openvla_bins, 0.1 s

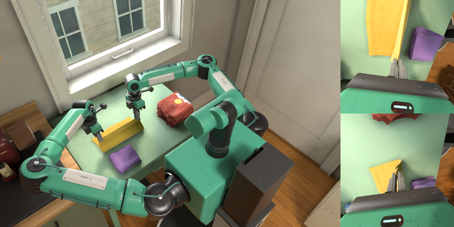R -175 16 1413, 2 79 62, 64 47 -61, 5. L -344 122 1314, 18 70 70, 63 46 -62, 4. Base. Camera 1912, 1 -67 -74

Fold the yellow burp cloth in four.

122 126 137 119 133 123 14 122 126 137 118 135 123 0 128 128 128
